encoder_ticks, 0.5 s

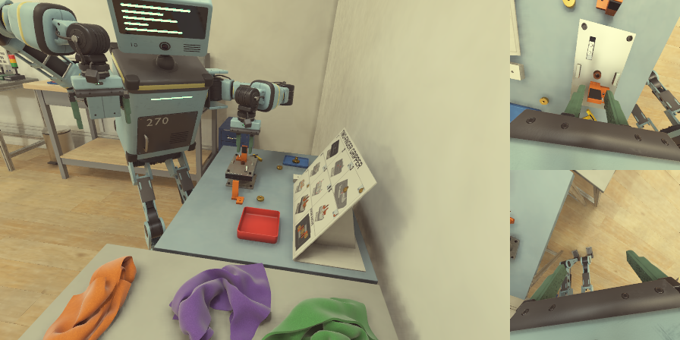R joints 11 135 35 115 133 -81 42, 407 -288 293, 0 0 -100, 0 -100 0, 110. L joints 120 44 -84 118 94 -95 29, 441 177 131, 0 -1 -100, -70 -71 0, 36. Torso joints 388. Base. Camera 1234 -396 531, -70 56 -45, 60 80 7
2176,3581,2442,3352,3558,1123,2524,110,3412,2553,1087,3390,3118,967,2377,36,388,0,0,2048

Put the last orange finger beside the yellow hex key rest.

2176,3581,2442,3352,3558,1124,2523,110,3413,2549,1086,3387,3118,963,2379,10,388,0,0,2048
